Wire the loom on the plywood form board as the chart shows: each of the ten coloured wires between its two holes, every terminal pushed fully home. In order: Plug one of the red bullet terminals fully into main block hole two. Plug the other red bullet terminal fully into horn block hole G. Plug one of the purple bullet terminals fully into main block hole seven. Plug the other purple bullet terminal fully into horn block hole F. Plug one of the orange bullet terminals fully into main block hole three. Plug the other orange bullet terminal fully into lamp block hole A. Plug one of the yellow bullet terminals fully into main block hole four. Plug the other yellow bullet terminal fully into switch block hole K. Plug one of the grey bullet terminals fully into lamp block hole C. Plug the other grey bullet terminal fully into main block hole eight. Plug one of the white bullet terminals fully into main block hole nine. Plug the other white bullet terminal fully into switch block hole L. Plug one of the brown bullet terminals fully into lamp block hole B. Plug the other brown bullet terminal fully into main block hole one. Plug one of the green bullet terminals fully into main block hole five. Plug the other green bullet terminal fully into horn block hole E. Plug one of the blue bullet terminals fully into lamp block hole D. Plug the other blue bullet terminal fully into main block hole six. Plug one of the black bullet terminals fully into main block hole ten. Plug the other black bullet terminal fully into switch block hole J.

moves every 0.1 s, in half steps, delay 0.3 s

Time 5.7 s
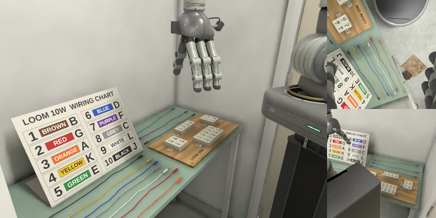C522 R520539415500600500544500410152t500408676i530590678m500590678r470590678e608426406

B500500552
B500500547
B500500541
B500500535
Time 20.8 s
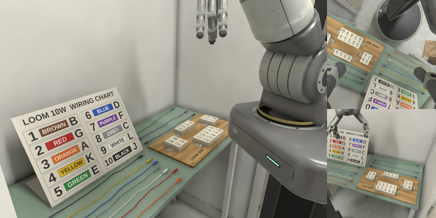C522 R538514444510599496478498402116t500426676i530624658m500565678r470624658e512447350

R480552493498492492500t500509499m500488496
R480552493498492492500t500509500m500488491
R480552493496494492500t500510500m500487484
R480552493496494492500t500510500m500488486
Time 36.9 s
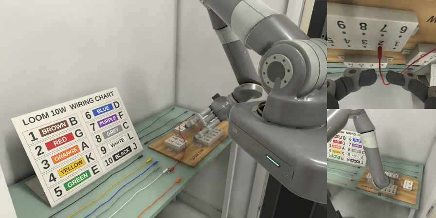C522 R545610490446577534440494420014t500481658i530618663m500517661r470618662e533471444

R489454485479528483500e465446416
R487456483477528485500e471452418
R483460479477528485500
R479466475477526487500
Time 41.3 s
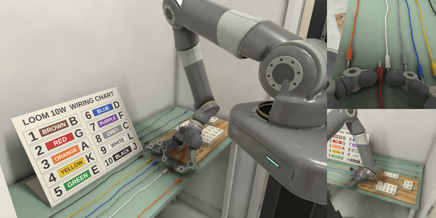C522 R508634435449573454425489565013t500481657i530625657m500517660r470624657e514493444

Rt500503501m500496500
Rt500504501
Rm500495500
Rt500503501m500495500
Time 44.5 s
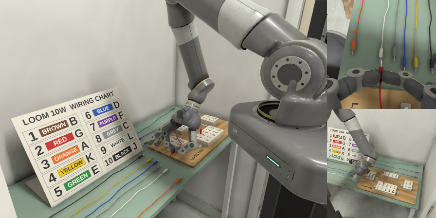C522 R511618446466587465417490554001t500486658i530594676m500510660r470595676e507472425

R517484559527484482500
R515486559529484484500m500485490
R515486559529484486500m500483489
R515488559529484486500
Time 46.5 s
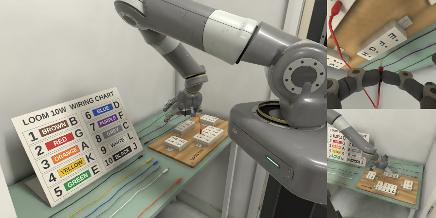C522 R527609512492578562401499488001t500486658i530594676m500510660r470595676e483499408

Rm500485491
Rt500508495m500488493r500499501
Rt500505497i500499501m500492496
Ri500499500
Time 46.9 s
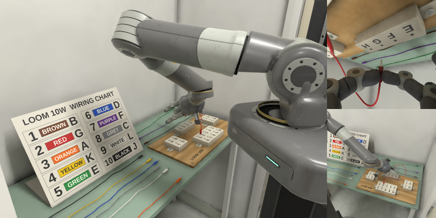C522 R528612517486569571402501480001t500486658i530594676m500510660r470595676e481510409

R500508500
R500520498502500502500i500501500
R500528498
R502528500
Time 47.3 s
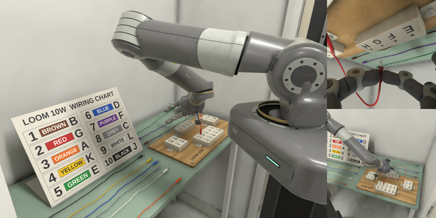C522 R528613517486569571402501480001t500486658i530593677m500510661r470594677e481510409

R502522500
R500516500
R498510500e496512496
R500506500e496510496
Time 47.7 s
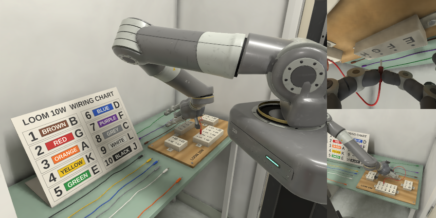C522 R529618517485568572402500480001t500486658i530595677m500510661r470594677e481515410

R500504500
R502504498
hold
R500502500
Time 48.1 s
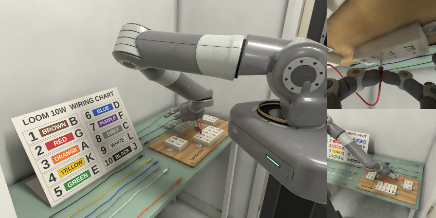C522 R528620517485568572402500480001t500486658i530595677m500510661r470594677e481518410

hold
hold
hold
hold
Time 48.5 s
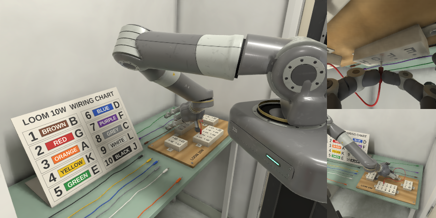C522 R528621517485568572402500480001t500486658i530595677m500510661r470594677e481518410

hold
hold
hold
hold
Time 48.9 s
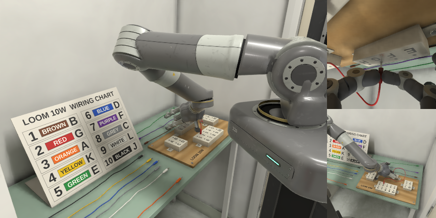C522 R528621517485568572402500480001t500486658i530595677m500510661r470594677e481518410

R500502500t500506496i500501499m500490494r500502499
Rt500510494i500503498m500485491r500504498
R500504500t500511493i500502499m500482489r500503499
R500506500t500512493i500500499r500501499
R500506500t500513492i500499501m500479487r500499500
R498508500t500515490m500476484
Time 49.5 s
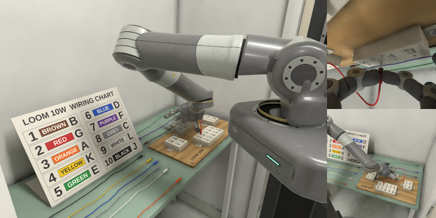C522 R528621517485568572402500480001t500486658i530596676m500510661r470596676e481518410

R498508500t500517488i500499501m500473480
R498510500t500520486m500470477r500499500
R500510500t500522484m500467473
R500510500t500523482m500464470
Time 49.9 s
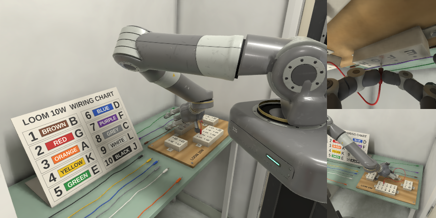C522 R528622517485568572402500480001t500486658i530596676m500510661r470595676e481519410

R498510500
R498510500
R498512500
R498514500
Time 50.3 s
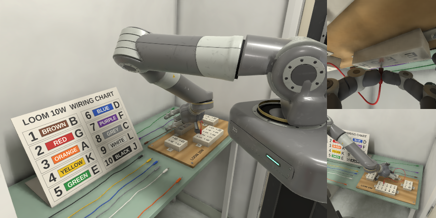C522 R528623517485568572402500480001t500486658i530595676m500511661r470594676e481520410

R498514500
R498516500
R498518500
R498518500
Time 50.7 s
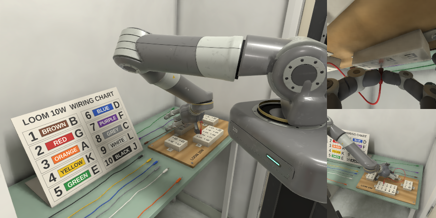C522 R528623517485567572402500480001t500486658i530595676m500511661r470594676e481520410

R498518500498500500500
hold
R498518500
hold
Rt500518488m500470478
R500510500t500506496m500488494
R500504500t500499500m500500501
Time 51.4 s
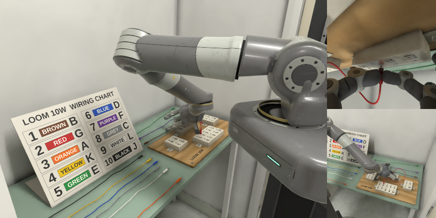C522 R528623517486567573402500481001t500486657i530595676m500511661r470594676e481520410

R500502500t500498500m500502500
R500498502t500496500m500504500
R500494504t500495500m500505500
R498488508i500514492m500506499r500513493
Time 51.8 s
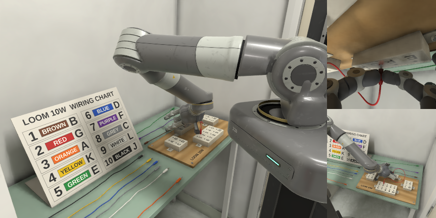C522 R528623517486568572402500481002t500486657i530595676m500511661r470594676e481520410

R497486510i500522487m500504499r500517491
R498488508i500523485m500502499r500522488
R500492504i500516489r500515491
Ri500510492r500512491
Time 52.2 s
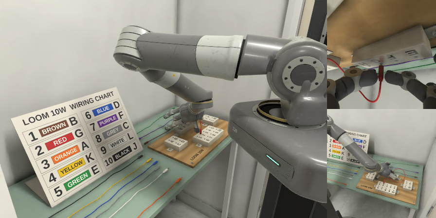C522 R528621519486568572402500481012t500481657i530606671m500517660r470604671e481518411

R500500500i500506495r500506494
Rr500505496
Rt500504500i500502498m500496500r500506494
Rm500495500
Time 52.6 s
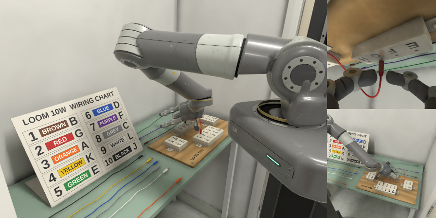C522 R528620519486568572402500481013t500481657i530623659m500517660r470618663e481517411

Rt500504500m500495500
Rt500504500m500495500
Rm500495500
Rt500498500m500495500
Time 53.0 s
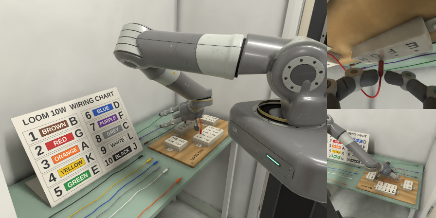C522 R528620519486568572402500481006t500484657i530624657m500513660r470620662e481517411

Rt500502499i500499501m500494497r500505496
Rt500510494i500494505m500483489r500502498
Rt500518489i500493506m500475481r500498502
Rt500519488i500492506m500472478r500493505
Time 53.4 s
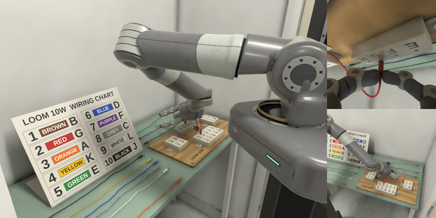C522 R528620519486568572402500481002t500484658i530624657m500509661r470620662e481517411

Rt500519488i500492506r500493506
R500504500i500492506m500471478r500493505
R498508500t500519488i500492505r500492505
R498512500i500492505r500492505
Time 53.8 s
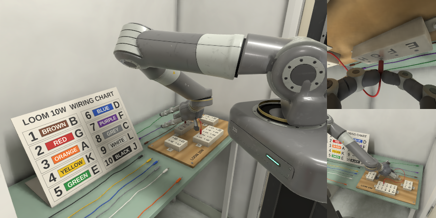C522 R528620519486568572402500481001t500486658i530616664m500510661r470614666e481517411

R498516502i500492505r500493504
R498520502i500492505r500493504
R498522500i500492505
R498524498i500492504r500495502
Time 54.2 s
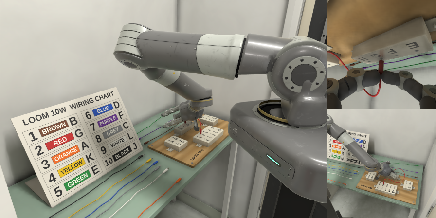C522 R528620519486567572402500481001t500486658i530606670m500510660r470605671e481518411

R498528498
Ri500496502r500497501
Ri500497501r500496502
hold
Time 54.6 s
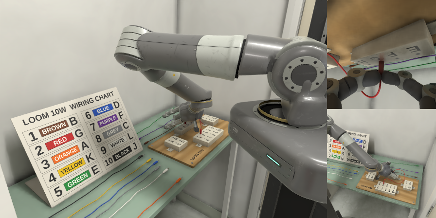C522 R528622520486567573402500481000t500487657i530597675m500509659r470599675e481519412

hold
R498510498t500516490i500503499m500474482r500502499
R500504500t500508495i500514493m500486491r500514492
R500502500t500498499i500521488m500502498r500524486
